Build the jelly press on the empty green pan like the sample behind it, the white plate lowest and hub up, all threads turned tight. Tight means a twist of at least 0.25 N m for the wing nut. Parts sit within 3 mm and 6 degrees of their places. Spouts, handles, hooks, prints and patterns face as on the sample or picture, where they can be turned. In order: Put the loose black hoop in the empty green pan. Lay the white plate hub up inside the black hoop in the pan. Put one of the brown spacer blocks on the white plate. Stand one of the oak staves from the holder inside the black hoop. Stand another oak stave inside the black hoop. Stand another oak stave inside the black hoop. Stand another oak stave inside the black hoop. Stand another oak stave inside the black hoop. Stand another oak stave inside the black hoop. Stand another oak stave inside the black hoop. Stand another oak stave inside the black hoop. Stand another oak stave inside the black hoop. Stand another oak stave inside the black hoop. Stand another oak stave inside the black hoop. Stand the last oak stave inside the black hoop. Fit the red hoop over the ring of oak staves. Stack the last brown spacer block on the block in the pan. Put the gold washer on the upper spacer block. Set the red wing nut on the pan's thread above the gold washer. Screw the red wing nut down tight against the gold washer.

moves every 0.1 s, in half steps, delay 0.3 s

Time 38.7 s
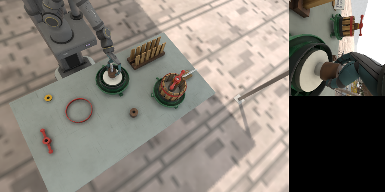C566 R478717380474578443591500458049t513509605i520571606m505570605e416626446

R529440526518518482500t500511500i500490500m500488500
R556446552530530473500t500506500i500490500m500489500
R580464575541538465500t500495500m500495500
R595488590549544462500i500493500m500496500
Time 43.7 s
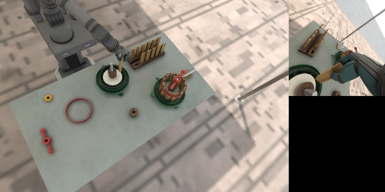C566 R489686377496600491593507535007t513528604i520548606m505548605e409631419

R435572469512422502500
R461562484510442503500
R482542495505466503500
R494526499
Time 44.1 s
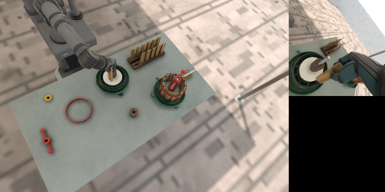C566 R474693364501600497560502580007t513528604i520548606m505548605e412644402

R497512501
hold
Rt501515495i498490496
hold
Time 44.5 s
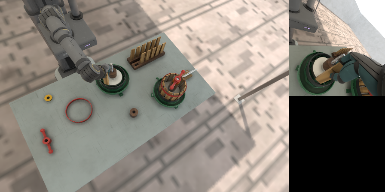C566 R471701363500600500543500590007t513528604i520548606m505548605e414649399

hold
R498500499
R498502499
R498512499504502500500
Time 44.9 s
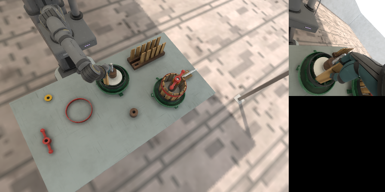C566 R471701363500600500543500590007t512528604i520547606m505548605e414649399

R501524498508504502500
R501544498510504503500
R501558498506502501500
R498560499e507514495
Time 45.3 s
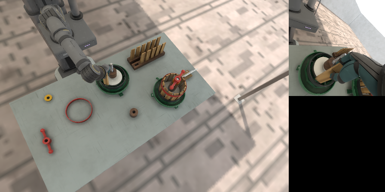C566 R471702363500600501543499590007t512528604i520547606m505548605e414650399

R498552499
R498532499
R500516500
hold
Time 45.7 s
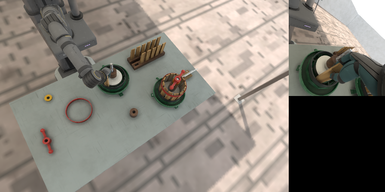C566 R471711363499600505544496589007t512528604i520547606m505548605e415653397

hold
hold
R500510500t502512496i499493497m500495497
R500522500t501504499i500498499m500498499
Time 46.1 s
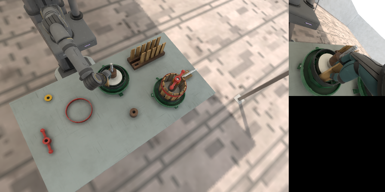C566 R471714363499600505545496589007t512528604i520547606m505548605e415654397

R500522500t500499500i500501500m500501500
R498514499t500499500i499501500m500501500
Rt500498500i499502500m500502500
R498496499t500498500i500502500m500503500
R500484500t500495500i500507500m500506500
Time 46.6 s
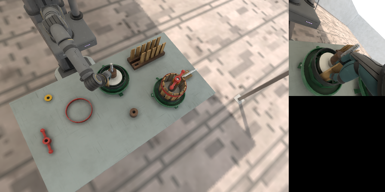C566 R471717363499600505544496589010t512526605i521548606m505549605e415654396

R500464500t500498500i500505500m500503500
R500440500500502500500t500496500i500507500m500505500
R501418498500508500500t501499500i500504500
R518406496497532501500
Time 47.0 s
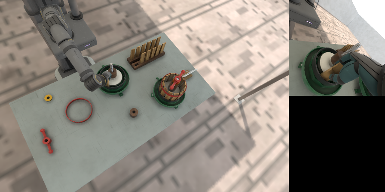C566 R471716363499600505545496589017t512523605i520552606m505553605e415654397

R540406496495562502500
R569424522491588504500
R590448553493600505500
R596472588493604505500
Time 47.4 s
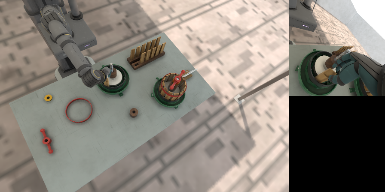C566 R472703363499600504553497585023t513522605i520557606m505557605e414649400

R590490610495606506500
R574504622495606506500
R558516627496604507500
R541522620496594503500
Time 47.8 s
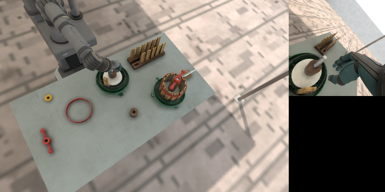C566 R487695372497600500590503544023t513522605i520558606m505557605e412634415

R529526610497584501500
R517530594498574499500
R509532583499566497500
R503536573500560496500
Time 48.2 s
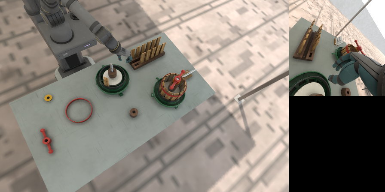C566 R497698395493600501598507481023t513522605i520558606m505557605e409625433

R498538569500558496500
R494544564498556495500
R495548563496558495500
R500556556494556495500
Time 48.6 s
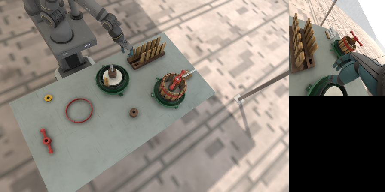C566 R498703407495600502587506451023t513522605i520558606m505557605e408624441

R512560551493554492500
R525560542495538493500
R535556536
R541554530
